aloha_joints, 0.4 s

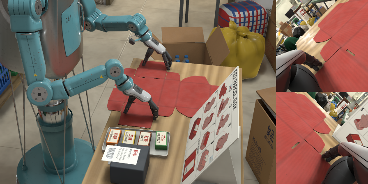R joints 11 18 -21 110 4 -76 26, 455 -195 17, -4 0 -100, 100 -1 -4, 96, tips 15 -12 123, 21 106 124, 4 106 125. L joints 12 18 -23 110 4 -76 27, 457 185 18, -4 0 -100, -100 1 4, 96, tips 15 12 123, 21 -106 124, 4 -103 126. Torso joints 328. Base. Camera 711 -1530 1020, -16 82 -55, 98 19 0
[0.211, 0.311, -0.401, 1.914, 0.063, -1.330, 0.477, 1.00, 0.015, 0.012, 0.123, 0.021, -0.106, 0.124, 0.004, -0.103, 0.126, 0.189, 0.308, -0.361, 1.922, 0.071, -1.327, 0.457, 1.00, 0.015, -0.012, 0.123, 0.021, 0.106, 0.124, 0.004, 0.106, 0.125, 0.328, 0.000, 0.000, 0.000]

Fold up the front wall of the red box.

[0.257, 0.305, -0.409, 1.940, 0.098, -1.398, 0.446, 1.00, 0.015, 0.007, 0.124, 0.021, -0.101, 0.125, 0.004, -0.101, 0.125, 0.195, 0.325, -0.357, 1.988, 0.098, -1.365, 0.434, 1.00, 0.015, -0.007, 0.124, 0.021, 0.101, 0.125, 0.004, 0.105, 0.125, 0.328, 0.000, 0.000, 0.000]
